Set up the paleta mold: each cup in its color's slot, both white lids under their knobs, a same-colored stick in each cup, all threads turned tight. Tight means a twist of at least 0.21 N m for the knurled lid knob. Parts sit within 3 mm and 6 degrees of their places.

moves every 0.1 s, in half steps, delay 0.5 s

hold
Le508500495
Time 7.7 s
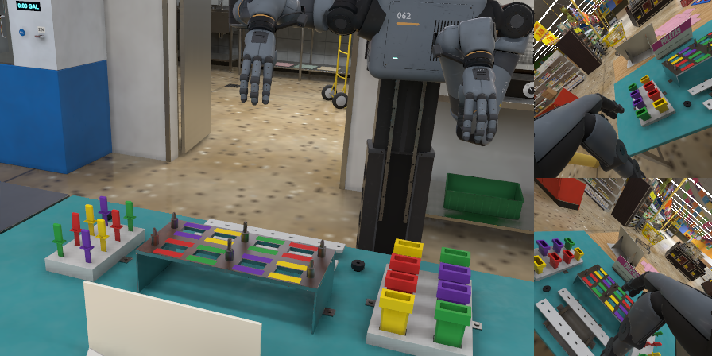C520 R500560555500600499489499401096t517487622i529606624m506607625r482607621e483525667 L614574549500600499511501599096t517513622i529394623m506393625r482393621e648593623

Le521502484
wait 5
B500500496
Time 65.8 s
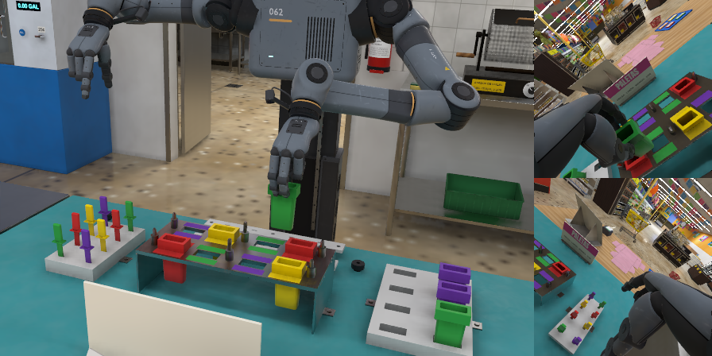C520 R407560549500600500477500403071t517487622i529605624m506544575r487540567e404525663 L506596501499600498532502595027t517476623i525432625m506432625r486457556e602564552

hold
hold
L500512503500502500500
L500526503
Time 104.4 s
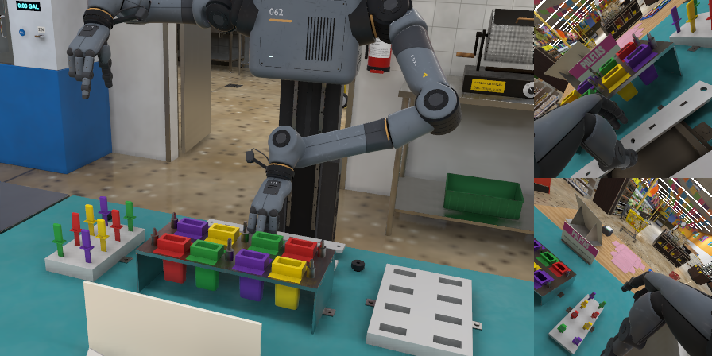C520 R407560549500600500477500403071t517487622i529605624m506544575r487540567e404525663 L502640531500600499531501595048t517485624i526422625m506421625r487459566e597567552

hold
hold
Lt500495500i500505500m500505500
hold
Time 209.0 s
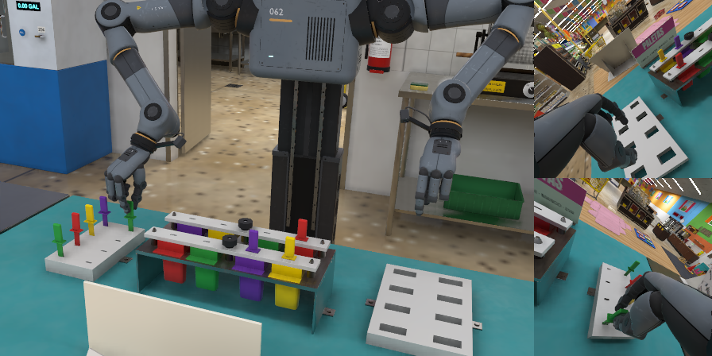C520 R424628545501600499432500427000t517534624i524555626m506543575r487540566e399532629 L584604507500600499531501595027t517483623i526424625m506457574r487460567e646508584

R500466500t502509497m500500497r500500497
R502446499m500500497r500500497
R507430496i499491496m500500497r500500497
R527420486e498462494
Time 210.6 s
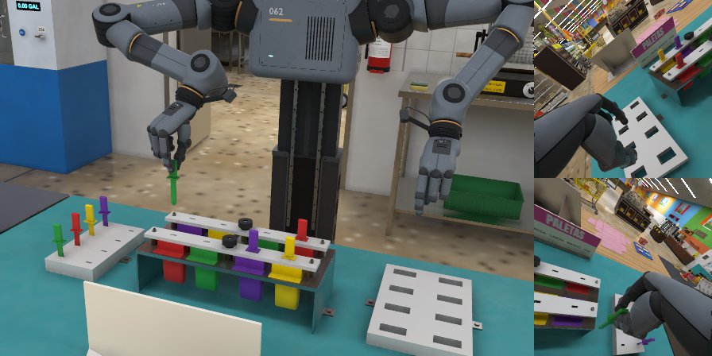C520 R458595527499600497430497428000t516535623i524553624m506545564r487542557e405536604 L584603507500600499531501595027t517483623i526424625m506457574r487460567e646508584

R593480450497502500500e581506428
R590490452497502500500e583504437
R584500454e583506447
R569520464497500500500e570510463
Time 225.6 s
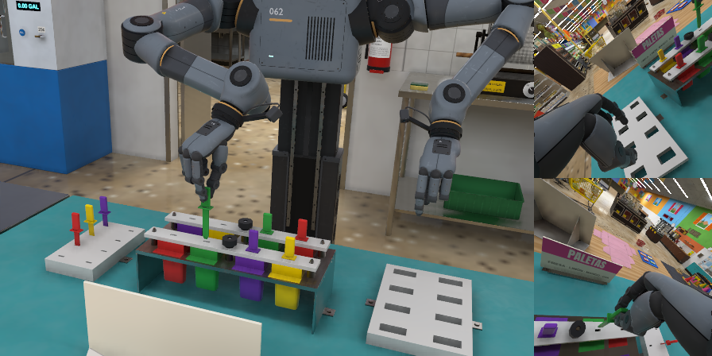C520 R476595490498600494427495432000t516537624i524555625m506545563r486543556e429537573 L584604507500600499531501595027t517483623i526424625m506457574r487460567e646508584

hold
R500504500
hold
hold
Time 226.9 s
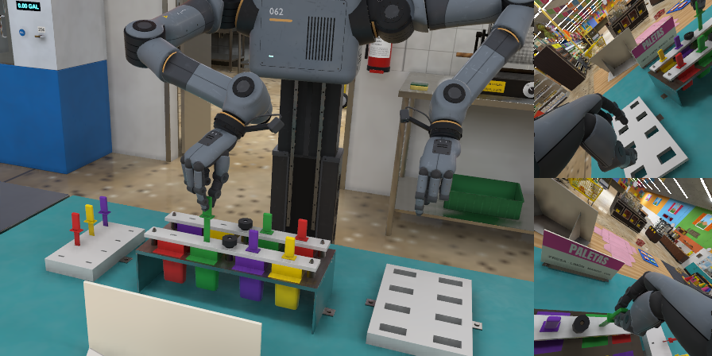C520 R477602490497600495427495432000t516537624i524555625m506545563r486543556e431540573 L584604507500600499531501595027t517483623i526424625m506457574r487460567e646508584

R500510503500498500500
hold
R501500502
hold
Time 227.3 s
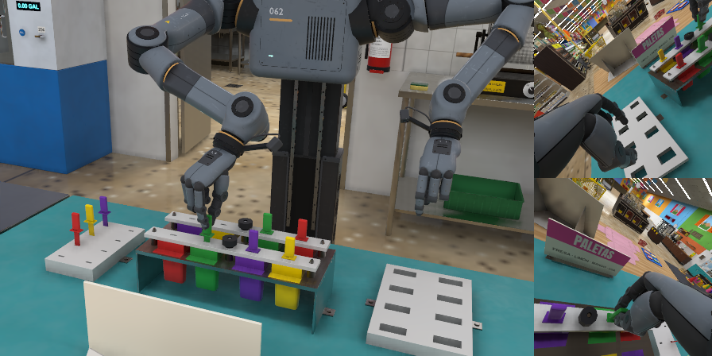C520 R477611490498600495429495430000t516537624i524555625m506545563r486543556e432543574 L584604507500600499531501595027t517483623i526424625m506457574r487460567e646508584

Rt503508497i499491496
Rt501503499i500497499
Rt500499500i500501500
Rt500499500i500501500
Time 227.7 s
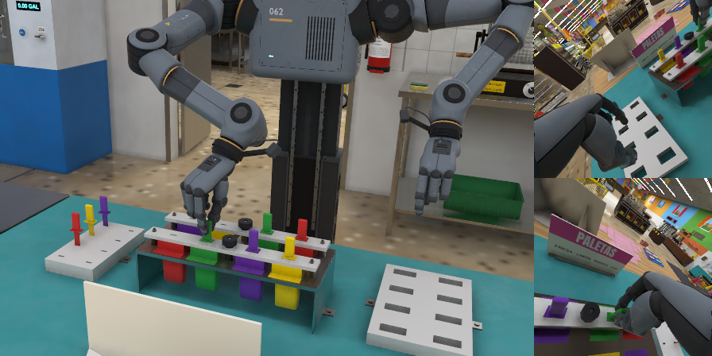C520 R477612491498600495430495429000t516537624i524555625m506545563r486543556e432544574 L584604507500600499531501595027t517483623i526424625m506457574r487460567e646508584

Rt500498500i500502500
Rt500498500i500502500
Rt501495500i501506500m500500502r500499502
Rt501494500i501507500m500499506r500499505
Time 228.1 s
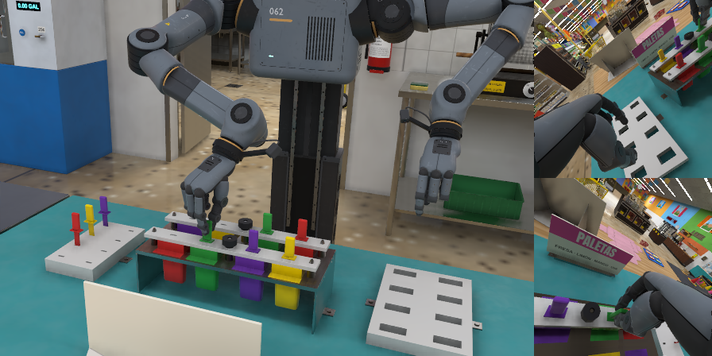C520 R477612491498600495430495429000t516536624i524557625m506545563r486543556e432544574 L584604507500600499531501595027t517483623i526424625m506457574r487460567e646508584

Rm500498507r500499505
Ri500502500m500499507r500499505
Rm500500505r500499505
Rm500501504r500499504
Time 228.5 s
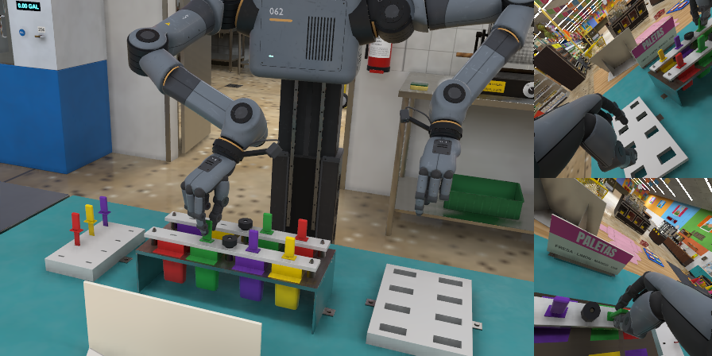C520 R477612491498600495430495429002t516533624i525559625m506545564r486543557e432544574 L584604507500600499531501595027t517483623i526424625m506457574r487460567e646508584

Rr500499503
hold
R500496500
R500484500
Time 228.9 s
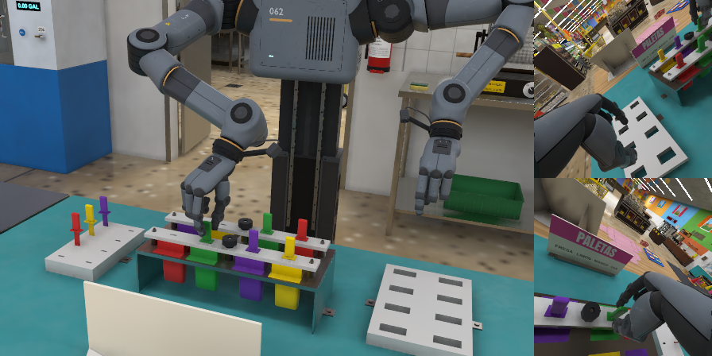C520 R477612491498600495430495429009t517529624i525564625m506543572r487541564e432544574 L584604507500600499531501595027t517483623i526424625m506457574r487460567e646508584

R497470503
R485458510
R468454521
R442464537502500499500e442470537
R421482552e431468554
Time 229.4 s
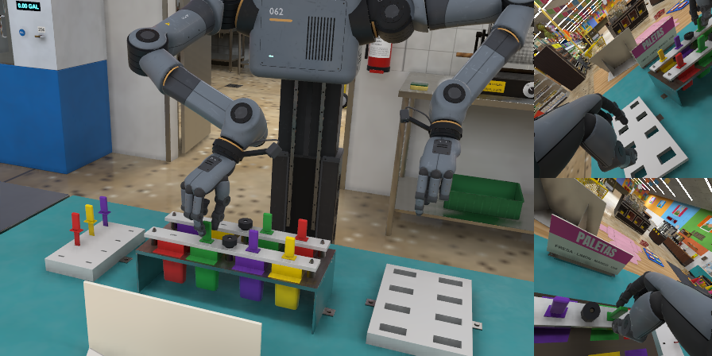C520 R477612491498600495430495429009t517529624i525564625m506544575r487540567e431543574 L584604507500600499531501595027t517483623i526424625m506457574r487460567e646508584

R410496558502498499500
R409506559503498500500
R410512558
R412514557502500499500
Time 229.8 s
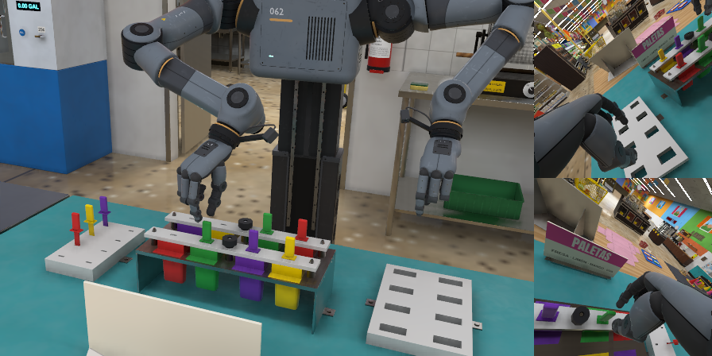C520 R470603495498600495430495429009t517529624i525564625m506544575r487540567e423539579 L584604506499600499531501595027t517483623i526424625m506457574r487460567e646508584

R413516558503500497500e455468578
R413518558
R412518557503498500500
R412520557
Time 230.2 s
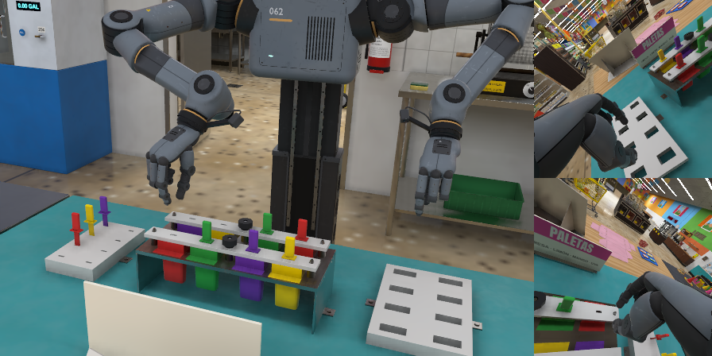C520 R451603507498600496431496428009t517529624i525564625m506544575r487540567e410534594 L584603507500600499531501595027t517483623i526424625m506457574r487460567e646508584

R415520557502500499500
R416522556502500499500
R421524552
R426528548502500499500
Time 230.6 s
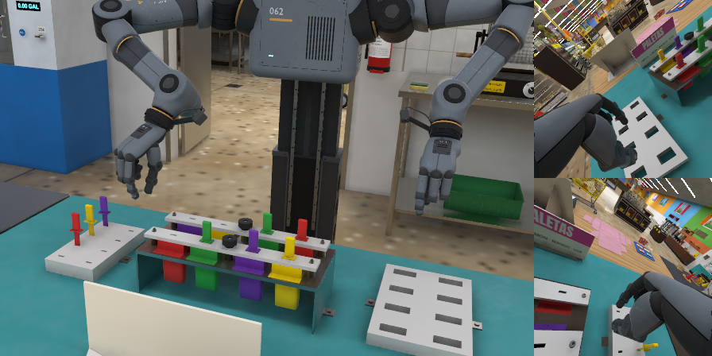C520 R434606518499600497431497428009t517529624i525564625m506544575r487540567e401528611 L584604507500600499531501595027t517483623i526424625m506457574r487460567e646508584

R438532541e498480530
R451532532
R473528517500498500500
R488524507
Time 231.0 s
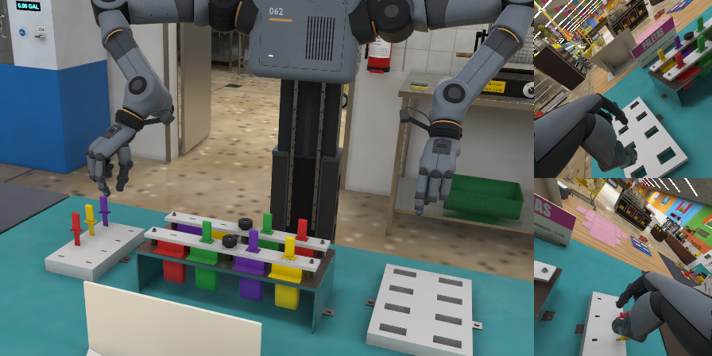C520 R416611530500600498431498427009t517529624i525564625m506544575r487540567e398522625 L584604507500600499531501595027t517483623i526424625m506457574r487460567e646508584

R497514503
R500504500
hold
hold
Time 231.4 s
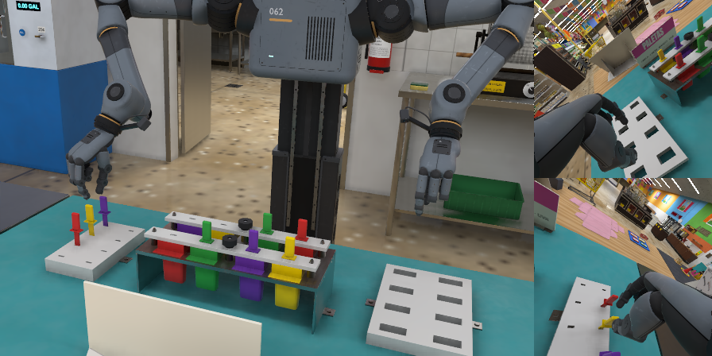C520 R404618538500600499431499427009t517529624i525564625m506544575r487540567e398520629 L584603507500600499531501595027t517483623i526424625m506457574r487460567e646508584

hold
R500508497501500502500
R502518493
R501528494
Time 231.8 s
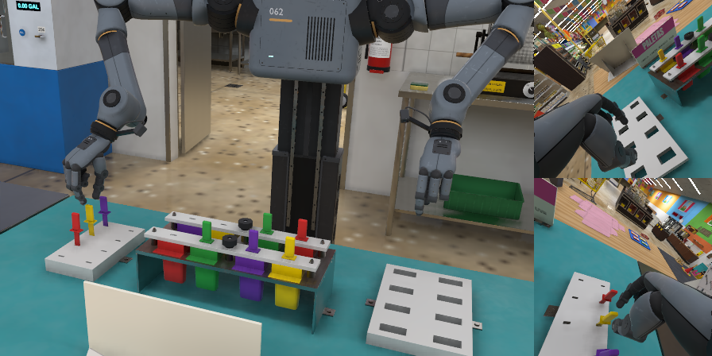C520 R403620538500600499432499427009t517529624i525564625m506544575r487540567e398521629 L584603507500600499531501595027t517483623i526424625m506457574r487460567e646508584

R500532497t500503500i500496500
R500528500500498500500t500506500i500494500
R500520500i500493500
Rt500505500i499493500
Rt500505500i499493500
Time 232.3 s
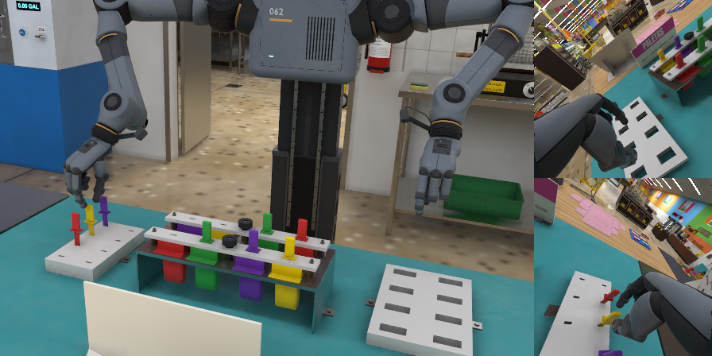C520 R403625537500600499432499427009t517529624i525564625m506544575r487540567e398524627 L584604507500600499531501595027t517483623i526424625m506457574r487460567e646508584

Rt500505500i500493499
Rt500503499i499495498
Rt501507497i499492496m500500498r500500498
Rt502512496i499489495m500500497r500500497
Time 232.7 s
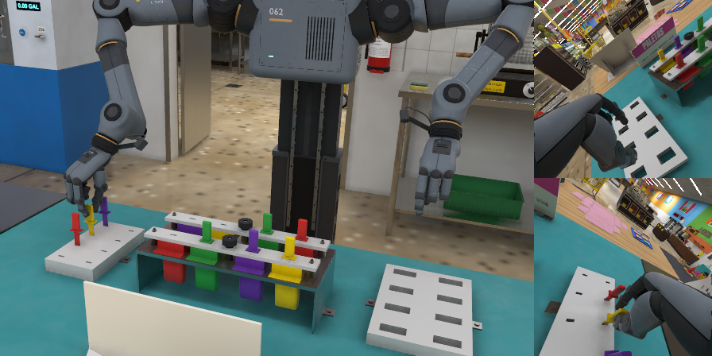C520 R403628537500600499433499426000t517535624i524556626m506544575r487540567e398527626 L584603507500600499531501595027t517483623i526424625m506457574r487460567e646508584

Rt502511496m500500497r500500497
Rt502511497i499489496m500500497r500500497
R500498500m500500497r500500497
R500486500m500500497r500500497
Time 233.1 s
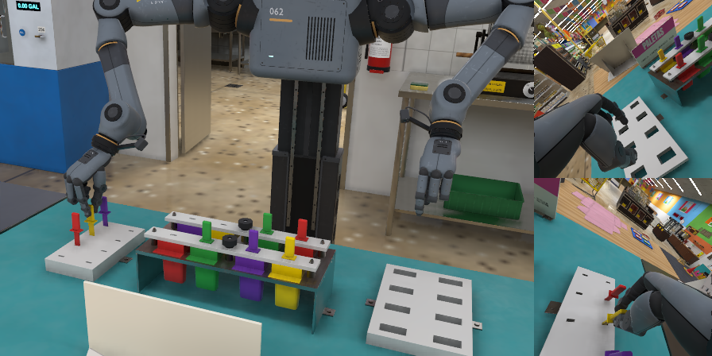C520 R403628537500600499433499426000t516535624i524554625m506544574r487540566e398527626 L584604507500600499531501595027t517483623i526424625m506457574r487460567e646508584

R500470500
R500450500t503511496m500500497r500500497
R504432499
R518418493500502500500
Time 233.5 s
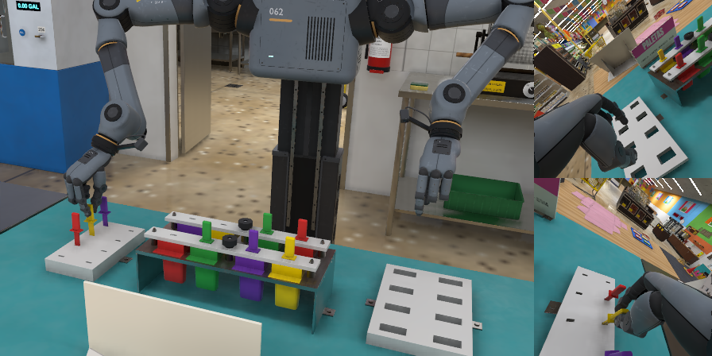C520 R403628537500600499433499426000t516536623i524554625m506544570r487540562e398527626 L584604507500600499531501595027t517483623i526424625m506457574r487460567e646508584

R535412486t503510497i499488495m500500497r500501498
R556420480500502500500
R574430473e502488477
R586444469500502500500t504510497m500501499r500502499e501502463
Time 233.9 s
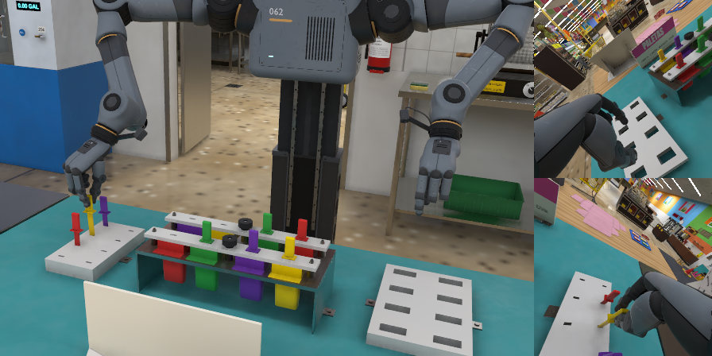C520 R404616537500600499432499426000t516537623i524554625m506544566r487540558e398521629 L584604507500600499531501595027t517483623i526424625m506457574r487460567e646508584

R591454466498502501500e502514452
R596464465498504501500e505526439
R597470464e510530427
R599474463498502501500e518532421
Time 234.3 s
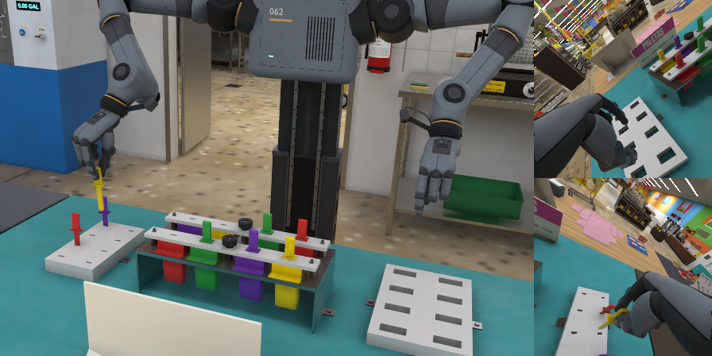C520 R415601533500600499431499427000t516536623i524554625m506544564r487541557e398515629 L584603507500600499531501595027t517483623i526424625m506457574r487460567e646508584

R599478463497502500500e524532419
R599480463497504500500e531530415
R599480463e538528414
R599482463497502500500e547526415
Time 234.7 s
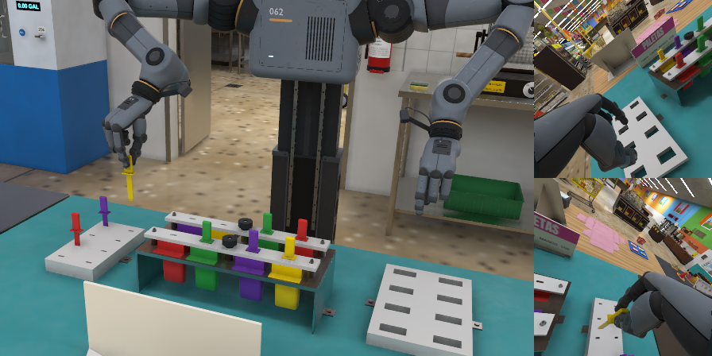C520 R435592526499600498430497429000t516536623i524554625m506545563r486543556e400520616 L584604507500600499531501595027t517483623i526424625m506457574r487460567e646508584

R596488465e553528420
R593498468498502501500e559524423
R587508470497502500500e561524432
R568524475e552524450
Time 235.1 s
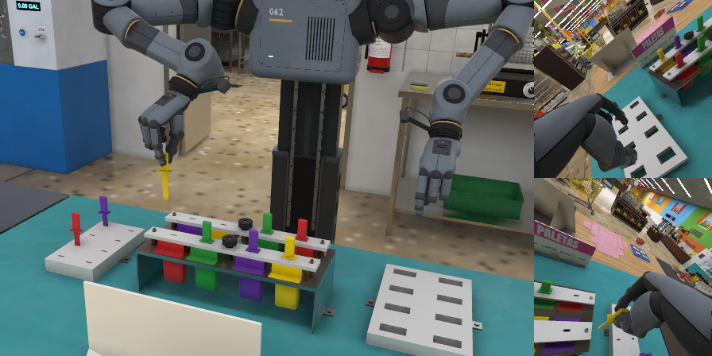C520 R456588518498600496429496430000t516536623i524554625m506545563r486543556e406526598 L584603507500600499531501595027t517483623i526424625m506457574r487460567e646508584

R546538483
R523536494
R507526499
R498514501
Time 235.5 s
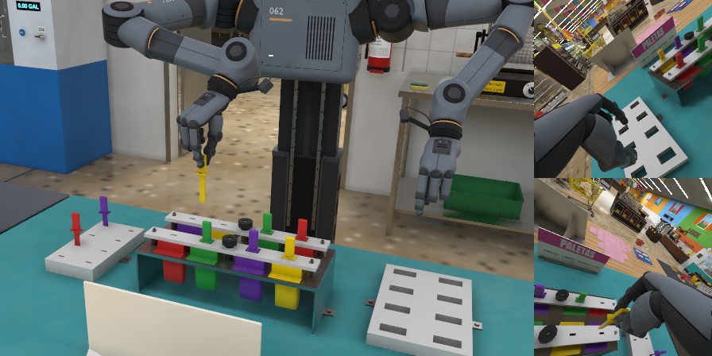C520 R476587511498600495427495431000t516536623i524554625m506545563r486543556e418531582 L584604507500600499531501595027t517483623i526424625m506457574r487460567e646508584

hold
hold
hold
hold
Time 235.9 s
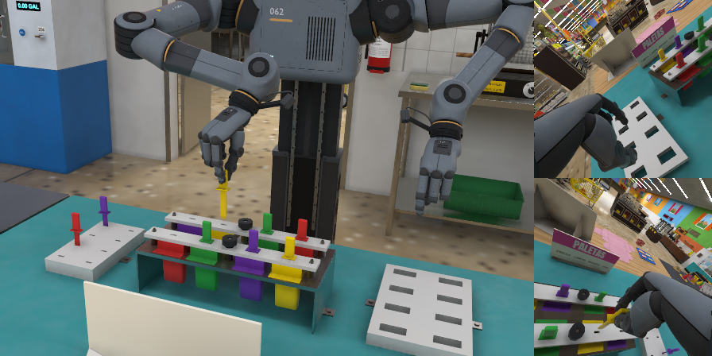C520 R482594509498600494427495431000t516536623i524554625m506545563r486543556e424536577 L584604506500600499531501595027t517483623i526424625m506457574r487460567e646508584

hold
hold
R501502502498502501500
R504506505
